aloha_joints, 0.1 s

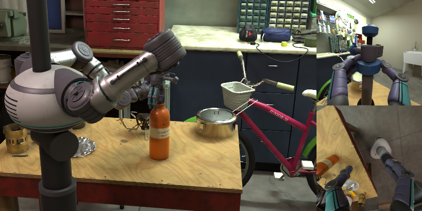R joints 135 33 56 112 -57 -73 -147, 300 -115 368, 0 0 -100, -87 -50 0, 58, tips 0 -35 96, 8 34 97, -8 34 97. L joints 92 27 43 87 -33 78 49, 513 145 328, 96 -8 27, -5 -99 -10, 31, tips 0 22 96, 8 -18 96, -8 -23 97. Torso joints 450. Camera -551 -1204 892, 58 73 -36, 79 -61 1
[1.597, 0.465, 0.758, 1.517, -0.576, 1.357, 0.857, 0.37, 0.000, 0.022, 0.096, 0.008, -0.018, 0.096, -0.008, -0.023, 0.097, 2.357, 0.571, 0.973, 1.952, -0.991, -1.269, -2.573, 0.70, 0.000, -0.035, 0.096, 0.008, 0.034, 0.097, -0.008, 0.034, 0.097, 0.450]

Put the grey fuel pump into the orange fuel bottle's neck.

[1.529, 0.449, 0.768, 1.438, -0.570, 1.315, 0.941, 0.19, 0.000, -0.007, 0.082, 0.008, 0.000, 0.090, -0.008, 0.005, 0.085, 2.357, 0.572, 0.973, 1.952, -0.991, -1.269, -2.573, 0.70, 0.000, -0.036, 0.096, 0.008, 0.034, 0.097, -0.008, 0.034, 0.096, 0.450]
